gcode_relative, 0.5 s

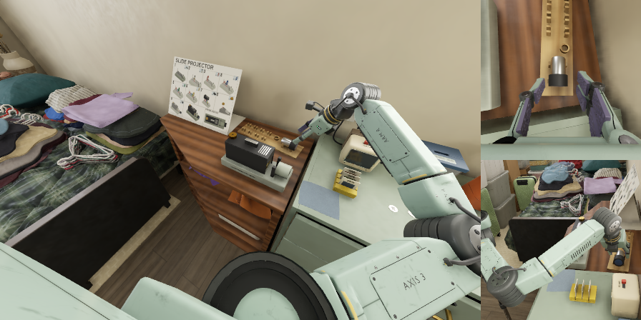R 811 -25 913, 27 44 -86, 94 -30 14, 57. Camera 231 27 1321, 65 24 -72, 34 -94 0

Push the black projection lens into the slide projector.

G91 G1 X0.5 Y-0.1 Z-30.0
